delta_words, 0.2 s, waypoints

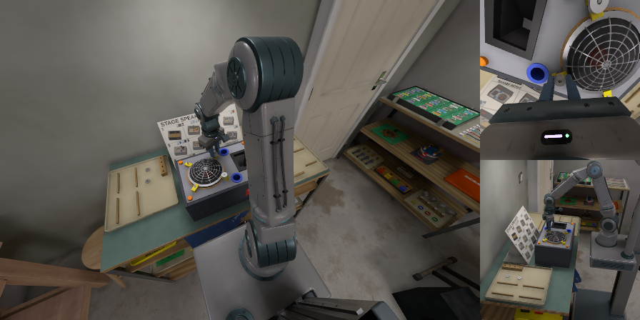R -116 548 499, 1 100 0, -62 1 -79, 23. Base. Camera 1599, 0 77 64, 100 0 0

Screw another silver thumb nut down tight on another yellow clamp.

R left 1 up 1 cw 30 close 6 B500500500
